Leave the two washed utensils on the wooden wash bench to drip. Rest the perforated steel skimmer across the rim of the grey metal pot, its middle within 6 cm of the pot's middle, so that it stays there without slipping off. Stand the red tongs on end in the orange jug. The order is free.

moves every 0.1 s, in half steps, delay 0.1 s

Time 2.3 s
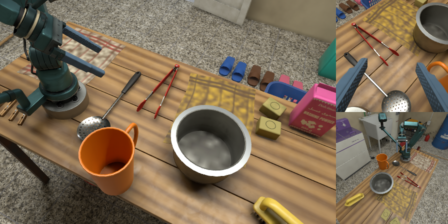C553 R464599360569570519526500403080

hold
R496512500496492506500
R488532498492482512500
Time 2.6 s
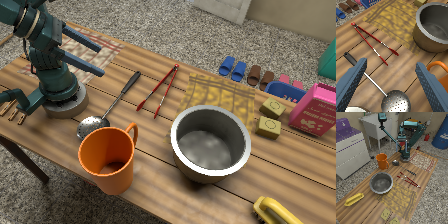C553 R464599360568571519527500404080

R480558496486466520500
R474576497485456526482
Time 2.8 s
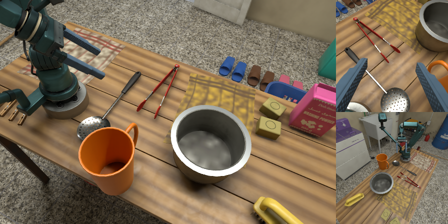C553 R463604359563575522535499406080

R474588499483444526500
R480594504484438522500
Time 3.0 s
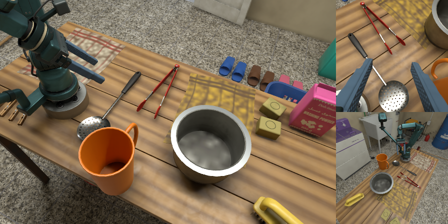C553 R461611359553581527549498413062

R488598512488434516500
R494600522494432510500
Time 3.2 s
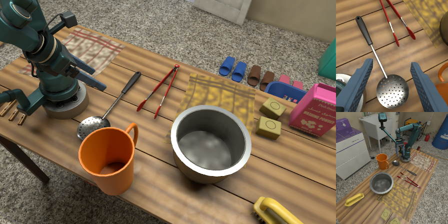C553 R459619360542584534565498424062

R497602528500434504500
R501608530504438500500
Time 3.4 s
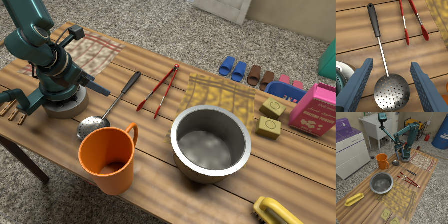C553 R459628362532585541579499439062

R503608530504452498500
R507602526504470498500
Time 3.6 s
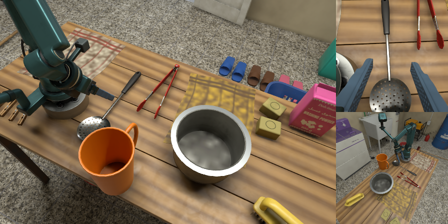C553 R460638365525584548588500453062

R506588522
R506574518500496500500
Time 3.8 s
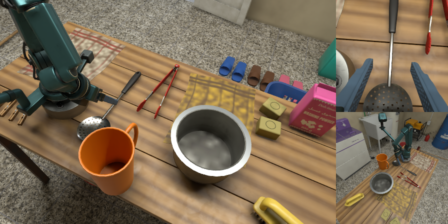C553 R460646367523583550591500458062

R504552512
R502528506
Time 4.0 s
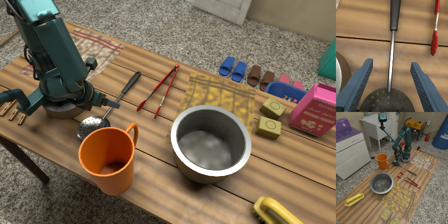C553 R461652368523584550591500459062

hold
hold
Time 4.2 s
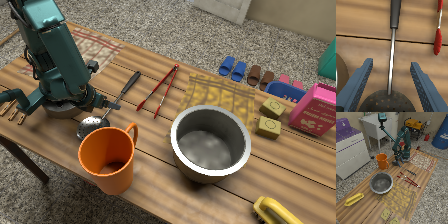C553 R461653369523584550591500458062

hold
R502514504
R504530510500500500494
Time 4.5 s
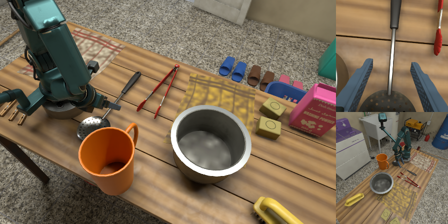C553 R461653369523584550591500458062

R506536512
R504532510500500500494
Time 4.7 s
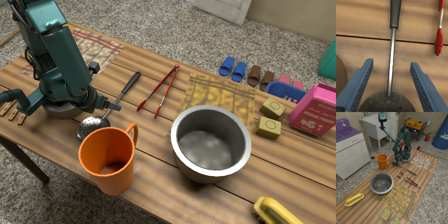C553 R461656370523584550591500458056

R502522506
R502512504
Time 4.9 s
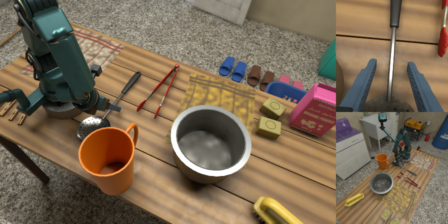C553 R462658370523584550591500458050

R502506502
hold
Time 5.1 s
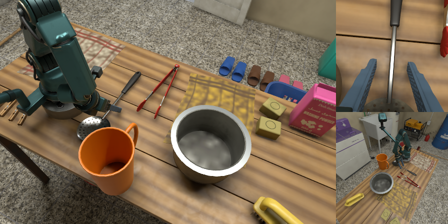C553 R462659371523584550591500458050

hold
R500500500500500500460
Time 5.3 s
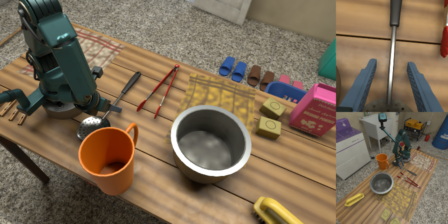C553 R462660371523584550591500458050

R500500500500500500460
R500500500500500500460
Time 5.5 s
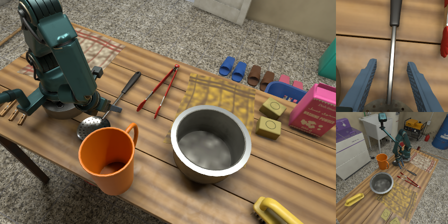C553 R462660371523584550591500458029

R500500500500500500486
hold
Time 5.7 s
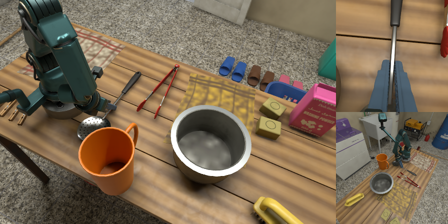C553 R462660371523584550591500458008

hold
R500480500
R502458500
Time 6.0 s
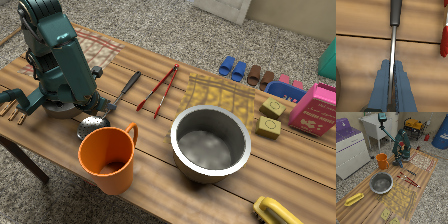C553 R462659371523584550591500458008

R512436498500504500500
R528424495500508500500
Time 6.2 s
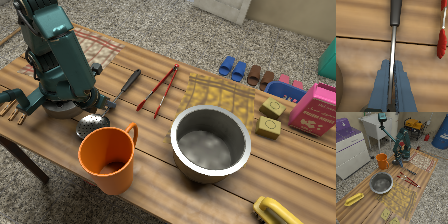C553 R462654371523584549591500458008

R548418491500514500500
R562416489500518500500
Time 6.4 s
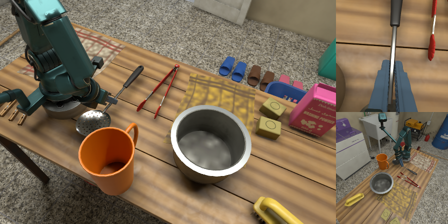C553 R466647370525584548589500455008

R574414488502522500500
R578412488502524500500
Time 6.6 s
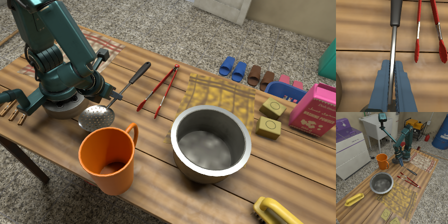C553 R472640369527584546586500450008

R582410486502526500500
R586410486502528500500
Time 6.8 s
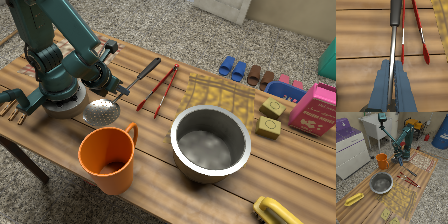C553 R479632367530584544583500444008

R592410482502530498500
R598414476500532498500
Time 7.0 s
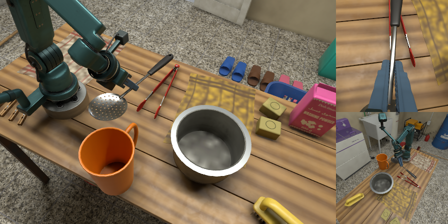C553 R486624366534584542578501437008

R605428462500536498500
R611442450500538498500
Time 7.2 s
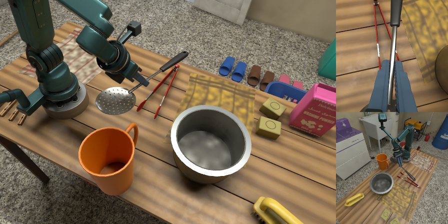C553 R495618363538584538571500429008

R613462440502538498500
R613478432500538498500
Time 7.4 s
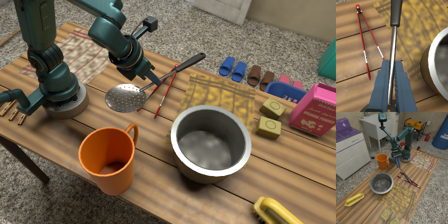C553 R505614358541584534563501422008

R610494428500538498500
R606504426500538498500
